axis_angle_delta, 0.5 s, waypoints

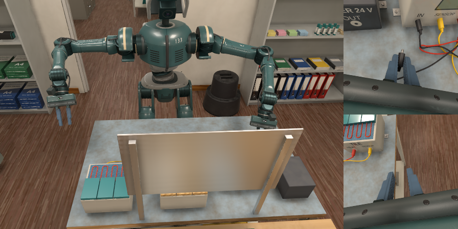R 495 -472 185, 64 9 -76, 16 -99 1, 26. L 572 400 70, 52 -21 -83, -35 -94 1, 13. Base. Camera 1342 -88 913, -76 7 -64, 9 100 1

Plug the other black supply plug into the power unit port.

right position: 0.0 0.0 0.0
left position: 5.4 8.6 -2.2; rotation: 0.02 -0.03 1.00 18.0; gripper: 0.0
base: 0.0 0.0 0.0
